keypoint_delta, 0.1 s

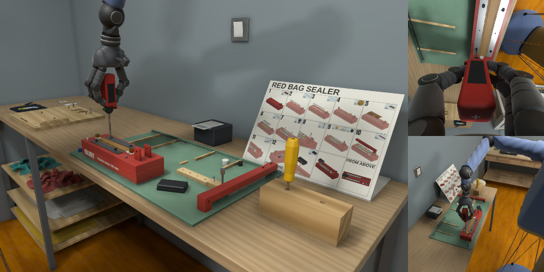R -325 189 1026, -17 98 12, -63 -1 -78, 35, tips 0 -29 176, 15 29 178, -15 29 177. Camera 406, 0 30 95, 100 0 0

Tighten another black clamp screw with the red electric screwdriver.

R500493500490499488509499511t500529489i500476492m500476491
